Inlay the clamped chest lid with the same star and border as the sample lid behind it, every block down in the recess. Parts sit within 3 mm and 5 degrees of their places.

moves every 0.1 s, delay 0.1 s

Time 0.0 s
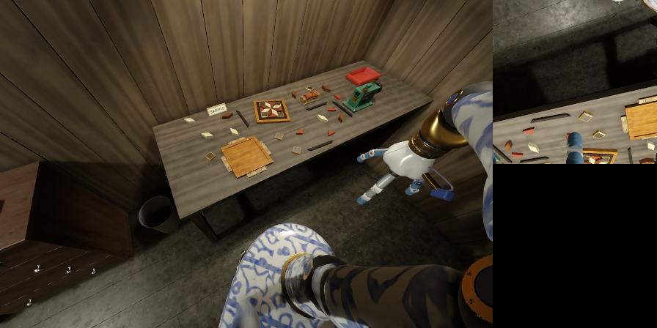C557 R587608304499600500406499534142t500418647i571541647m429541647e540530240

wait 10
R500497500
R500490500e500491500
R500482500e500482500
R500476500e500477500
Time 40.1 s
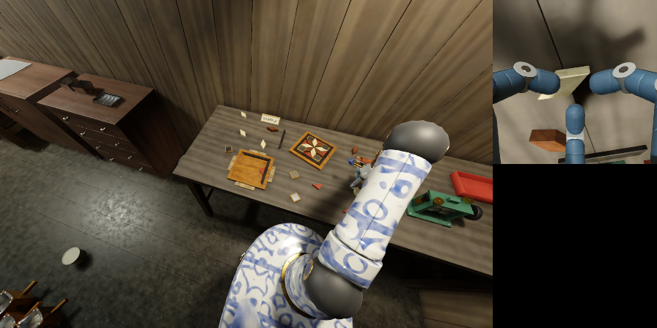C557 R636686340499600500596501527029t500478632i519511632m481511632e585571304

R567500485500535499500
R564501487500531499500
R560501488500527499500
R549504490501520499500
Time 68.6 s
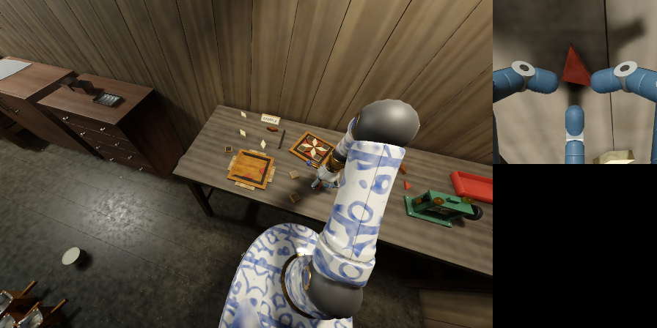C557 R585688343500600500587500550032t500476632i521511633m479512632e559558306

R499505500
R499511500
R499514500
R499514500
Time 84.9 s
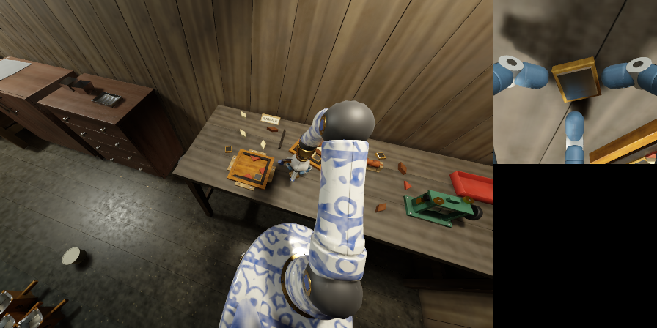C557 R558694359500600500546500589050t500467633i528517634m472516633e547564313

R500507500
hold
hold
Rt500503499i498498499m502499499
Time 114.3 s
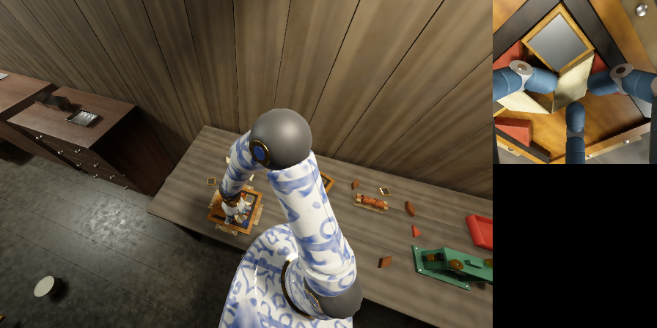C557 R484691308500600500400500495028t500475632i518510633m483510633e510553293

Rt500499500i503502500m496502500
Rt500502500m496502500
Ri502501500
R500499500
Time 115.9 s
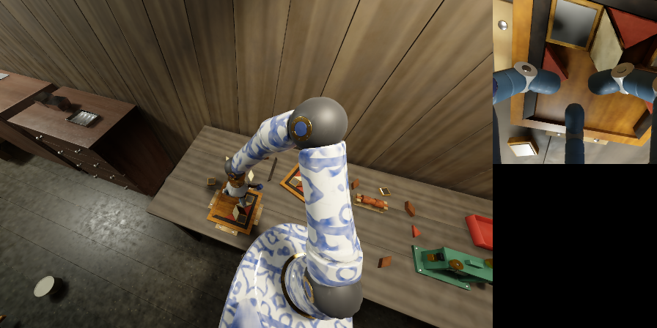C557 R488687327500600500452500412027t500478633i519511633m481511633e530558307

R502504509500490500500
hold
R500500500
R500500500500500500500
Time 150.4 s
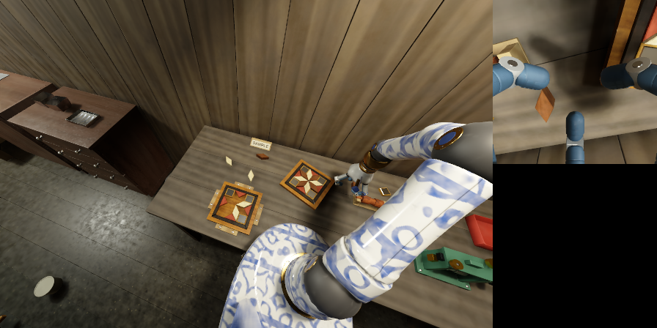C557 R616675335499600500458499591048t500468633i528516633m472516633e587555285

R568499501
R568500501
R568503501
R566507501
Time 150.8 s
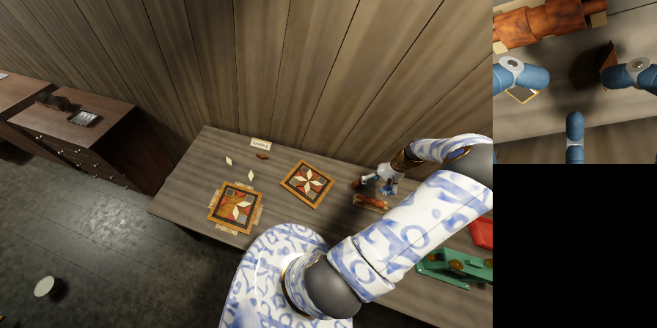C557 R645675336499600499458500591048t500468633i528516633m472516633e601568285

R558517501
R546525501
R529528502
R513526502
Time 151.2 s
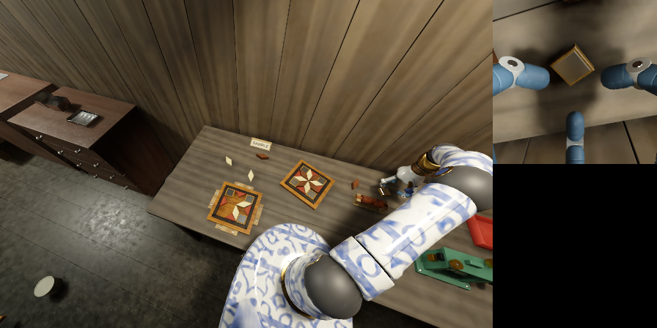C557 R665684336498600499458500591048t500468633i528516633m472516633e610587287

R503516502
hold
hold
hold
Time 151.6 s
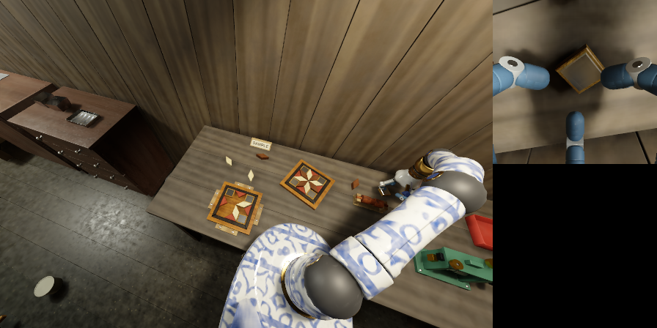C557 R666688336499600500458500591048t500468633i528516633m472516633e611590288

R499505502500504499500
R498511503500507499500
R497515504500508500500
R498514503500506500500
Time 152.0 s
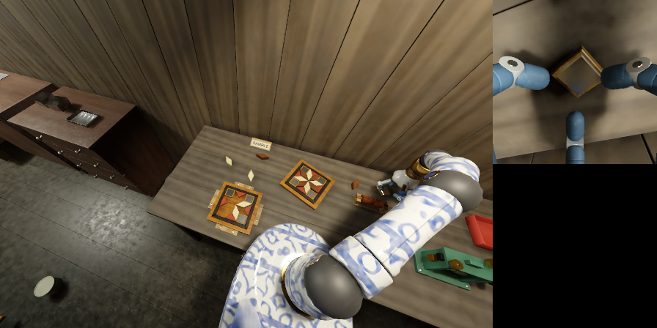C557 R665692337500600500465500594048t500468633i528516633m472516633e611592289

R499510502500504500500
R499507500
hold
hold
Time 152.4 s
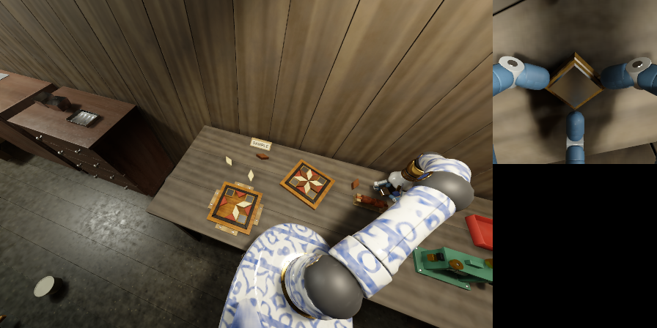C557 R665696337500600500469500595048t500468633i528516633m472516633e611595290

hold
Rt500505500i495497500m505497500
Rt500510500i491495500m509495500
Rt500501500i497499499m502499499
Rt500499498i498499498m501499498
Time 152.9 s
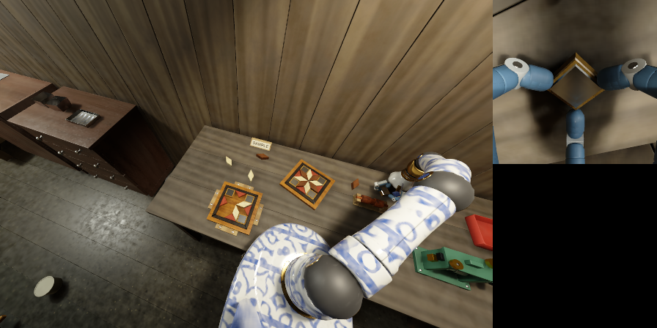C557 R665695337500600500469500595041t500472634i525514634m475514633e611594290

R500500501
R500496500t500500499
R500491500t500502500i497499499m503499499
R500486500
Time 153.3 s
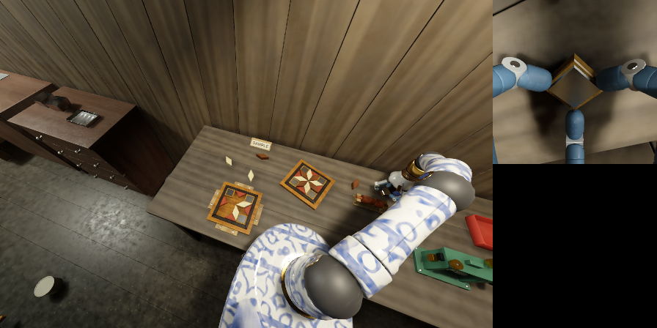C557 R665694337500600500469500595042t500470632i525514632m475514632e611593290

R500488500
R500494500m503498499
R500498500
hold
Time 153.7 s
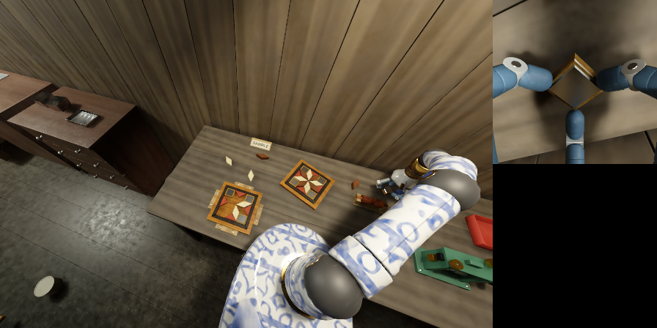C557 R665691337500600500469500595042t500471632i525514632m475514632e610591290

Rt500502499
R498492500
R494479500
R483468500
R468463501501501500500
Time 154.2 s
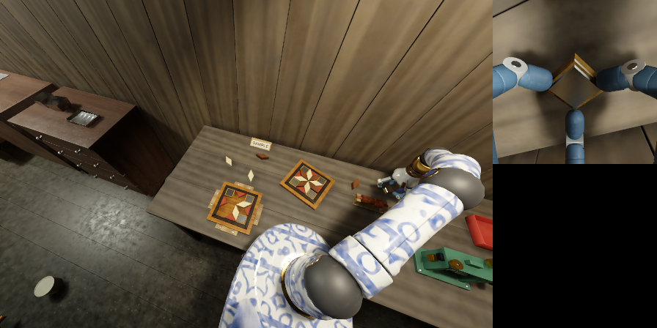C557 R663685337500600500469500595042t500471632i525514632m475514632e608584289

R452466501500502500500
R441476501500503500500
R434487501500503501500
R432494500500503501500
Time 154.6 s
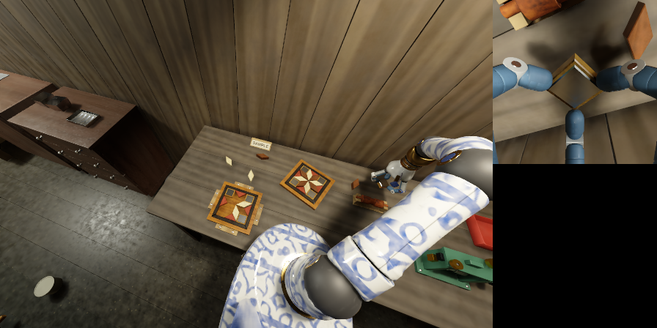C557 R642673338501600501472500596042t500471632i525514632m475514632e595563287

R431499500499504501500
R431501500499504501500
R431503499500504501500
R431504498500505501500
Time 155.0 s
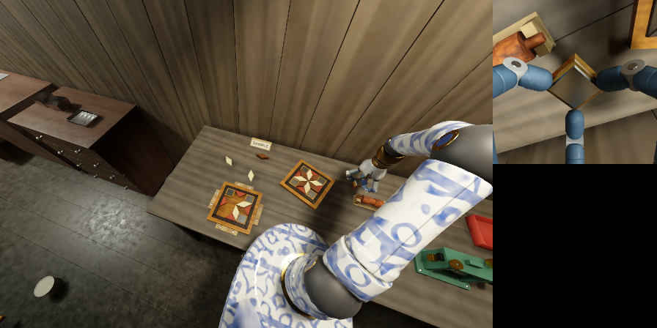C557 R614673338501600500477500597042t500471632i525514632m475514632e581552287

R432504497500505501500
R432504496500505501500
R432504494500505501500
R432504494500505501500
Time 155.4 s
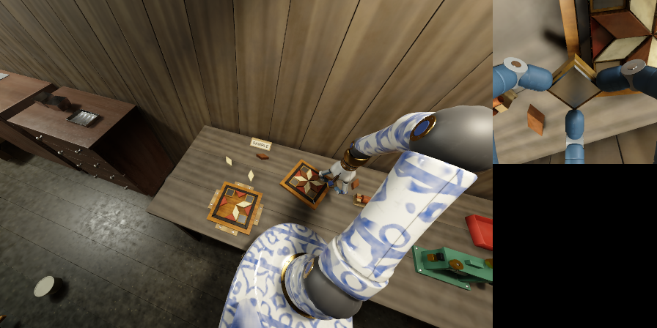C557 R585674336501600501484500599042t500471632i525514632m475514632e566546289

R432504493500504502500
R432505491500504502500
R433505489500505501500
R433504489499505501500
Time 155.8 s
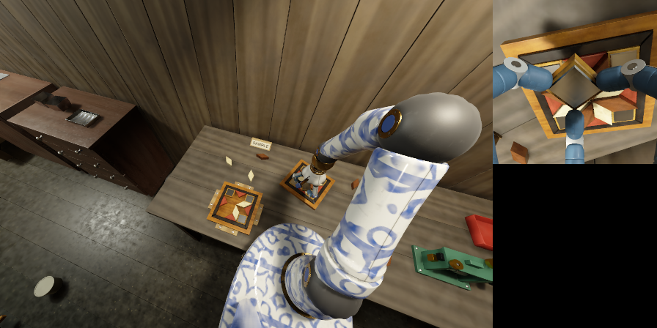C557 R556676332500600501491499600042t500471632i525514632m475514632e551543290

R433504488500505501500
R434504486500505501500
R434504485500504501500
R433504485500504501500i498498500
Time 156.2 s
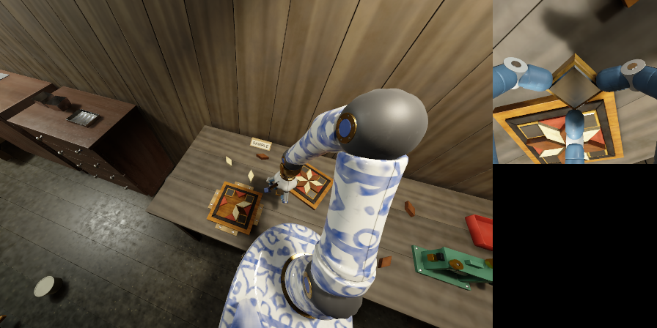C557 R528678326501600500499500600042t500471632i525514632m475514632e535543290

R434504484500504501500
R434504482500504501500
R434504481500503501500
R435504481500503501500
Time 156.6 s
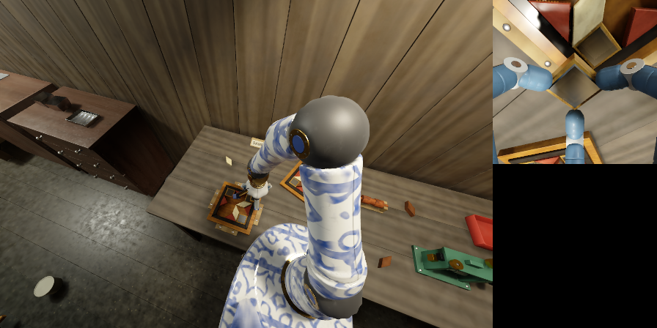C557 R500680319501600500504500600042t500471632i525513633m475514632e517545287

R438506482500503501500
R443509483500502501500
R455513486500502501500
R473518491
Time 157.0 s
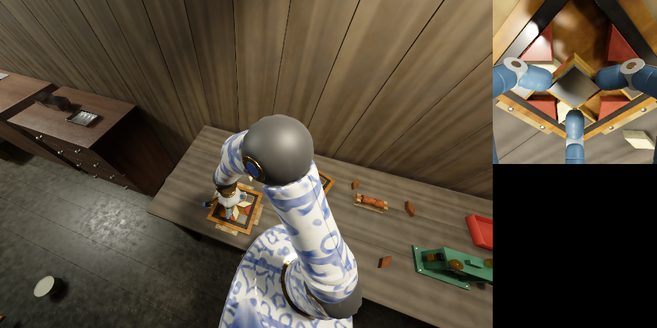C557 R475683312501600500508500600042t500471632i525513633m475514632e502550283

R488516497
R497508500
R500501500
hold
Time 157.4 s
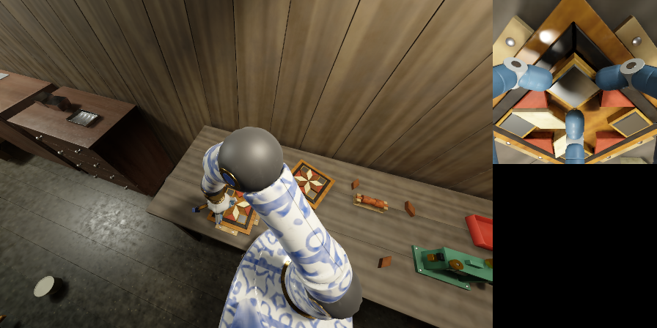C557 R470689310500600500509500600042t500471632i525513633m475514632e499554285

hold
R501500500
R502500500
R502501500
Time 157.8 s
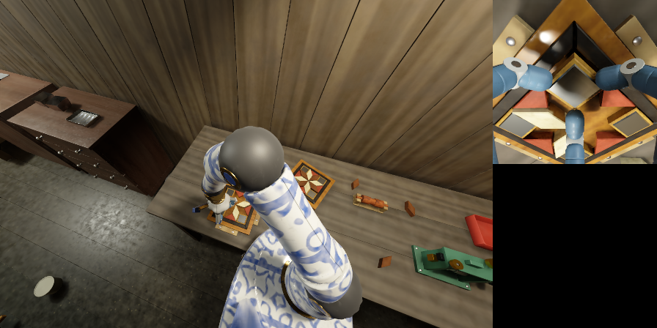C557 R470689310500600500509500600042t500471632i525513633m475514632e499554285

R501502500
R500504500
R500505500t500503499i497500499m502497500
R500506500
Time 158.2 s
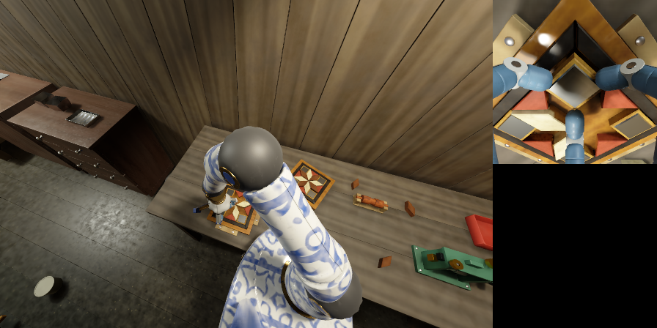C557 R470690310500600500509500600042t500471632i525514633m475514632e498555285

R500506500
R499504500
R498502499t500502499m504498498
hold
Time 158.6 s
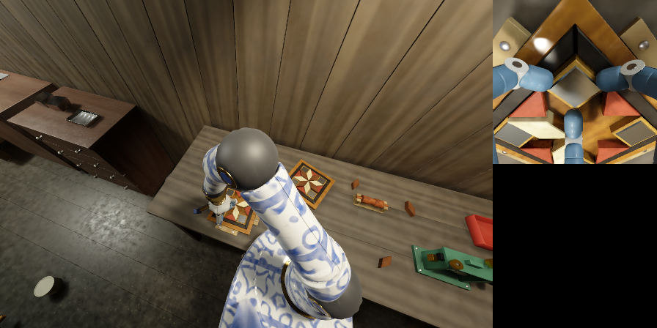C557 R470692310500600500509500600042t500471632i524514633m474514633e497556286

hold
R500500500
hold
Rt500501499i498499499m503499498
Rt500501500i499500500m501500500
Rt500499500i501500500m499500500
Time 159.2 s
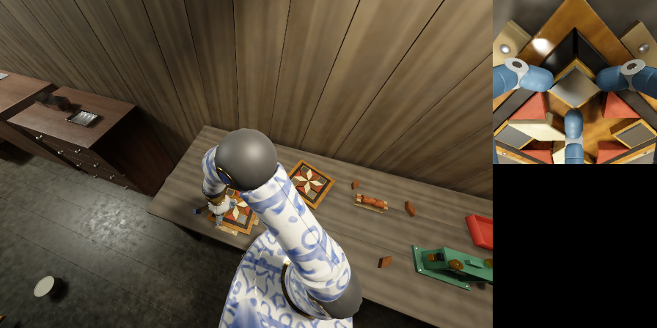C557 R470692310500600500509500600042t500471632i525514633m474514633e497556286

Rt500498500i501501500m499501500
Rt500497500i502501500m498501500
Ri503502500m498502500
hold
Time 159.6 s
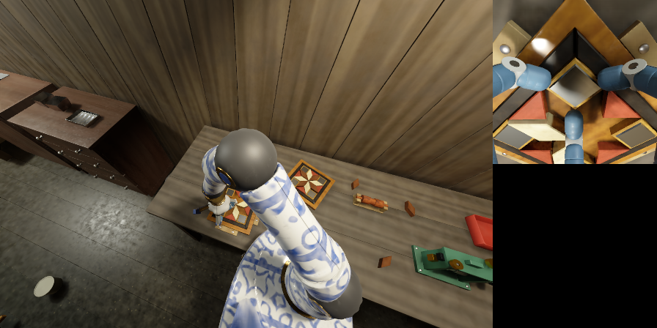C557 R470692310500600500509500600046t500469632i526515633m473515633e497556286

hold
hold
R500495500
R500490502500501500500t500501500i498499499m502499499
R501483511500503500500i497498499m503499499
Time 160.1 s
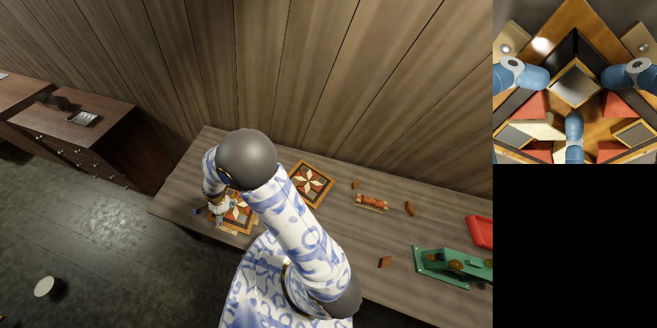C557 R470691310500600500509500600048t500468632i528516633m472516633e498555285

R502480524500506500500i499499500m502499500
R503486545499514500500t500501500i498499499m502499499
R503494563500523500500i501500500m500501500
R504498572500529500500i498498499m502499499
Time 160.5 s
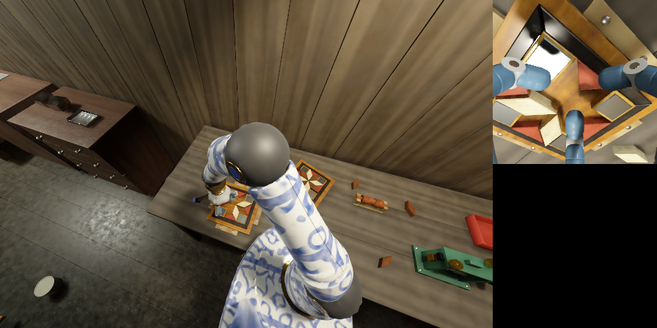C557 R470685324500600500524500597044t500470632i526515632m474515632e501556291

R504499573500533500500i497498499m502499499
R504499573501534500500
R504499572501533500500i502501501m498501501
R503500569501529500500
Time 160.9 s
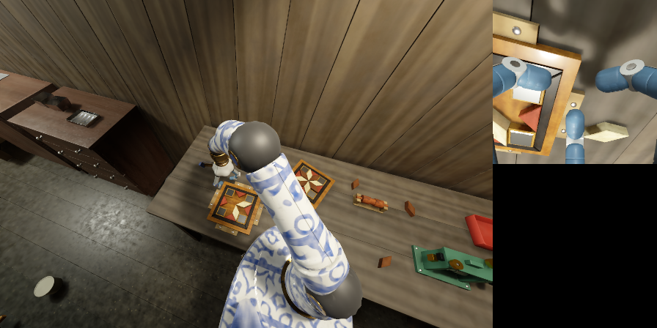C557 R472684355501600499566500575041t500470632i523513631m476514631e500569303

R503502564502524501500m498501501
R502506548502517501500
R502509532501510500500
R500507516501504500500
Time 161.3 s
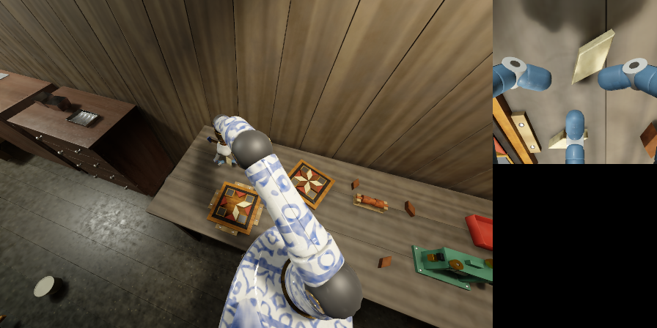C557 R473686378500600499586500551044t500470632i526515633m474515633e500586313

hold
hold
hold
R500506499500501500500
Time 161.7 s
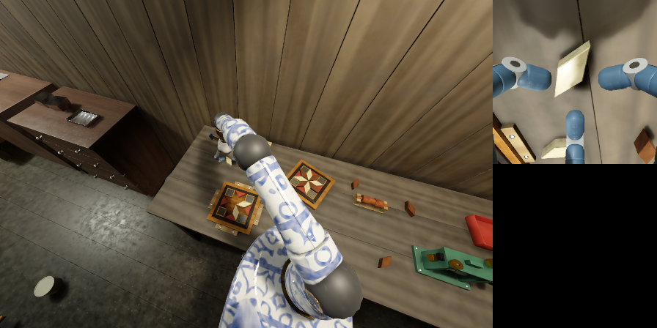C557 R473687381500600500587500549044t500470632i526515633m474515633e501588314

R501511498
R501514497500501500500
R501514498501501500500
R500511499
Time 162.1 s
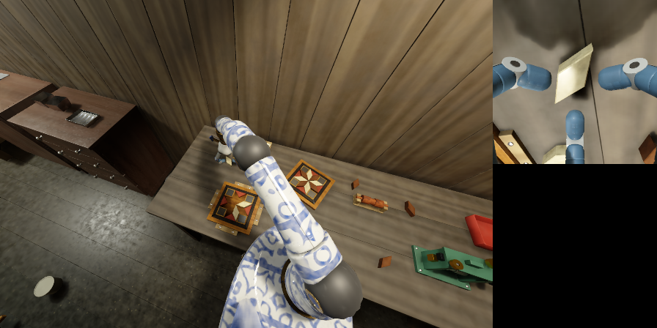C557 R473692380500600500588500548044t500470632i526515633m474515633e500590314

R500507500500501500500
hold
hold
hold
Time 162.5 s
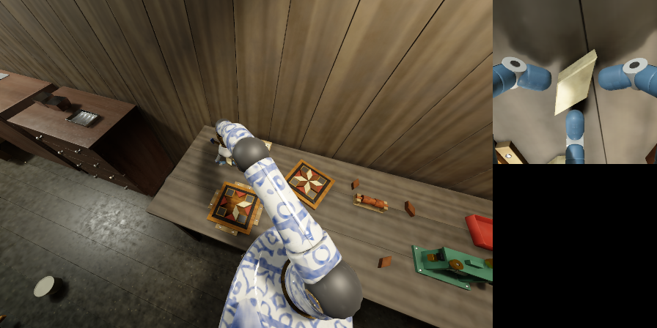C557 R473694380500600500588500547044t500470632i526515633m474515633e500591315

Rt500507500i495498500m505497500
Rt500512500i490495500m510494500
Rt500502500i497498500m503498500
Rt500501499i497498498m502499498
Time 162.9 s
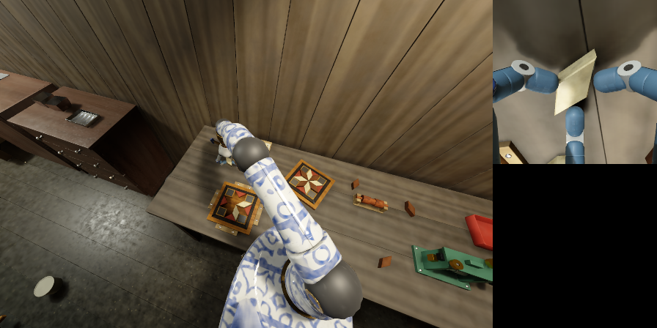C557 R473694380500600500588500547031t500478633i521512633m480512633e500591315

Rt500500499m501499498
Ri498499499m502499499
Rt500500501i499500501m501499501
Rt500499501i501501501m499500501
Rt500501500i499499500m501499500
hold
R500499500t500502499i498498499m502499499
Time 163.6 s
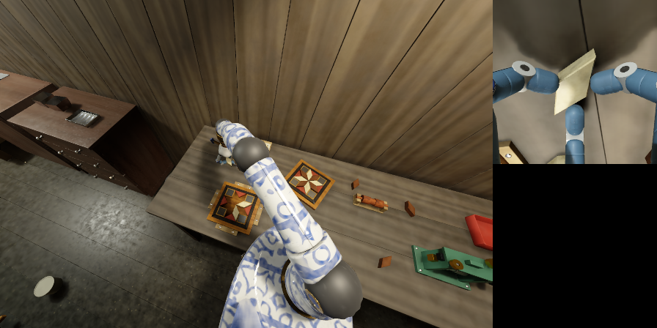C557 R473694380500600500588500547030t500477632i520511632m480511632e500591315

R500496500
R500491500i498499499
R500486499t500502499m502498499
R501488499
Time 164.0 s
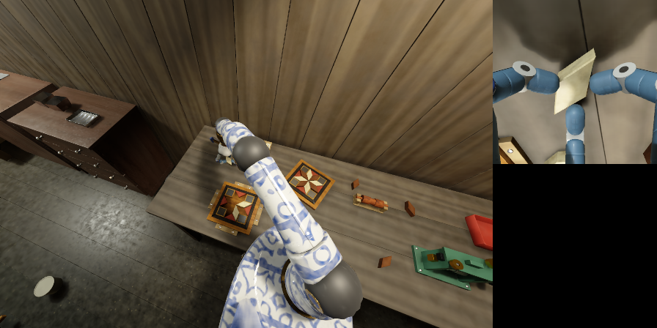C557 R473691380500600500588500547029t500477632i519512632m481512632e500589314

R501493500
hold
R500500500
hold
hold
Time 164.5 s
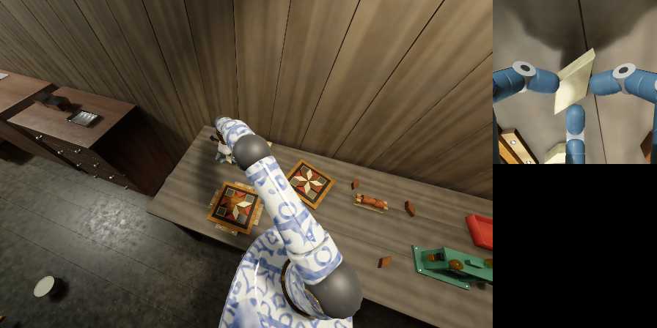C557 R473689380500600500588500547029t500477632i519512632m481512632e500588314

R500491489500496500500
R501483475500491500500
R501479457500482500500
R501481444499474500500
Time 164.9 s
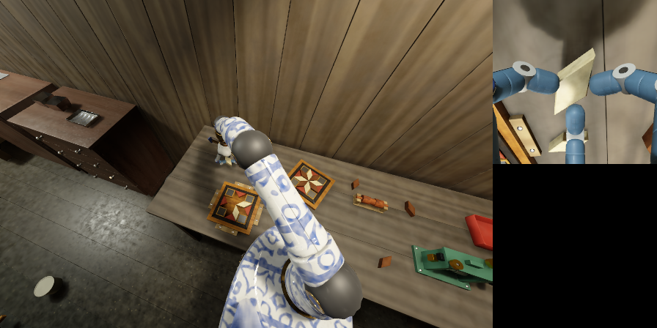C557 R474684370500600501581500559029t500477632i519512632m481512632e500576308

R502488436499466500500
R502495433499461500500
R502499432499459499500
R502500433499460499500
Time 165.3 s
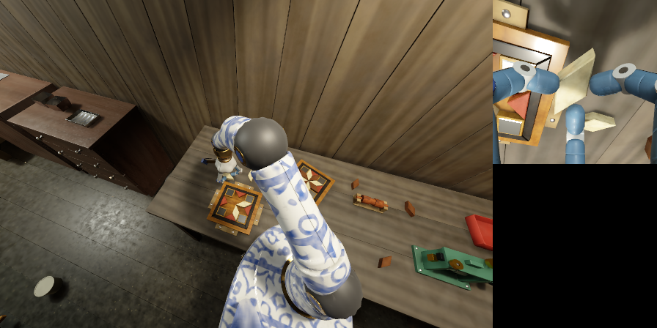C557 R475681343500600501540499592029t500477632i519512632m481512632e504558296

R501502436499465499500
R501505443499473500500t500503499i500498500m501498499
R501510459499483500500
R501514476499491500500
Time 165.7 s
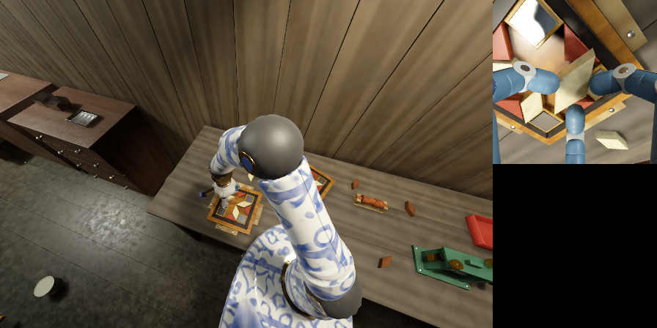C557 R475683320500600501500499600029t500477633i519511632m481512632e505551288

R500511490
R500504497
hold
hold
R500500501500499500500
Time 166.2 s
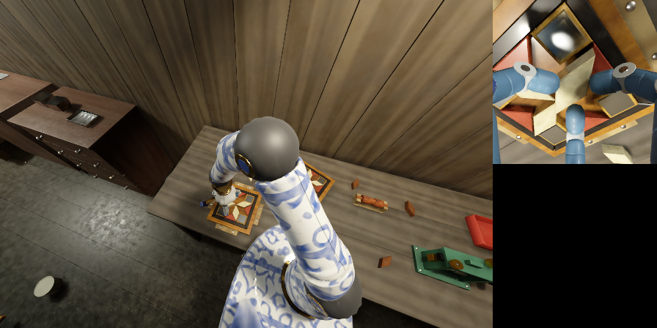C557 R475686317500600500497500600029t500477633i519511632m481512632e504552288

R500502501
R500504501
R500505501
R500505500
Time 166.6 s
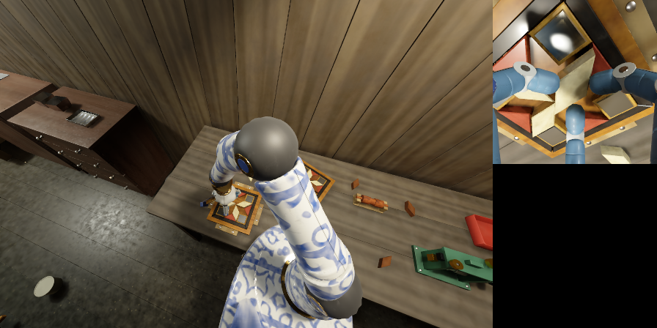C557 R475687317500600500496500600029t500477633i519511632m481512632e504553289

R500506500
R500507500
R500508500
R500507500
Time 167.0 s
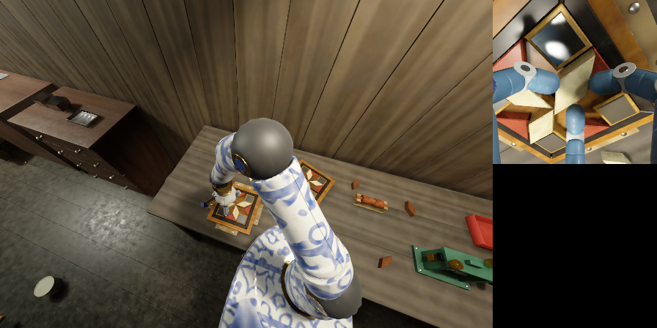C557 R475690317500600500496500600029t500477633i519511632m481512632e502555290

hold
R500501500
hold
hold
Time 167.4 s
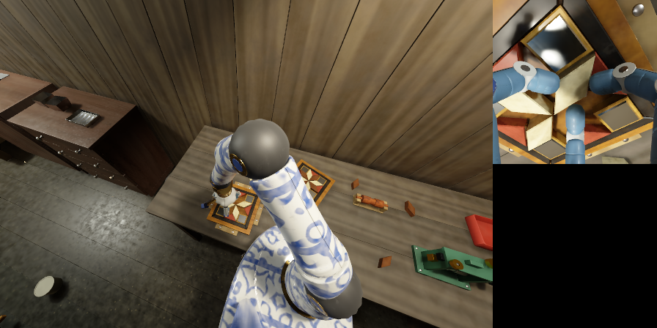C557 R475691317500600500496500600029t500477633i519511632m481512632e502556291

hold
Rt500501500i499499500m500499500
Rt500500499i499500500m501500500
Rt500499500i501501500m499501500
Rt500498500i502501500m498501500
Rt500497500i503501500
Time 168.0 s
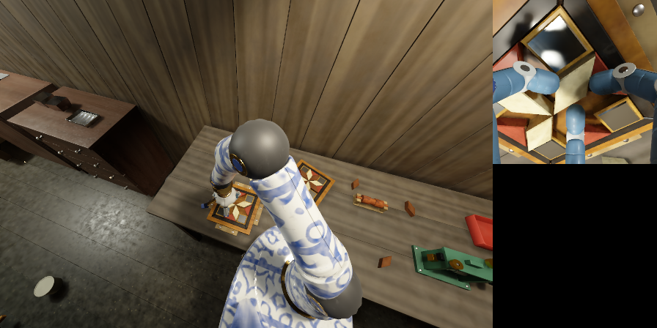C557 R475691317500600500496500600030t500477632i519512632m481512632e502556291

Rt500498500m498501500
hold
Rm499500500
R500497500
R500492500
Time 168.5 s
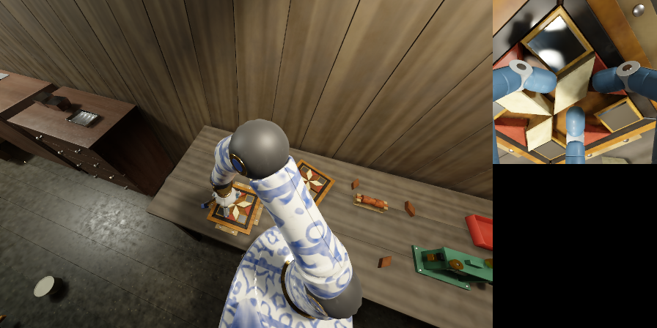C557 R475691317500600500496500600035t500474632i522512633m478513632e502556291

R503487504500499500500t500496500i504503500m495502500
R508483512500497499500
R517485525500493499500
R528491541500489500500
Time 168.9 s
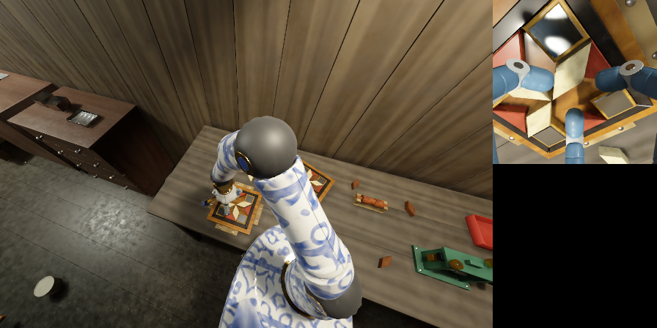C557 R478685321500600500493500600042t500471632i525515633m475514632e507552291

R536497552500484500500i501500500
R538499556500481500500
R536500554500481499500
R534501550500484499500
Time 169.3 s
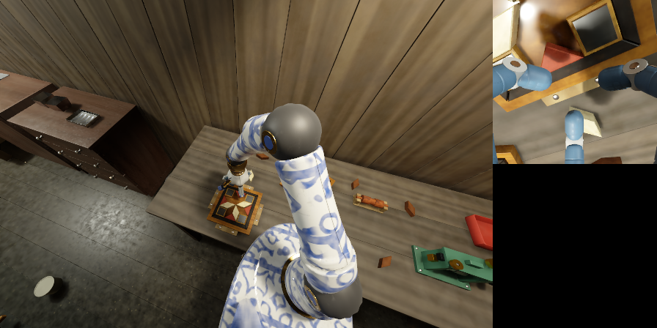C557 R492684342500600500470500595044t500470632i526515633m474515632e520557303

R529504541500488500500
R520508529501492500500
R511508516
R504504506
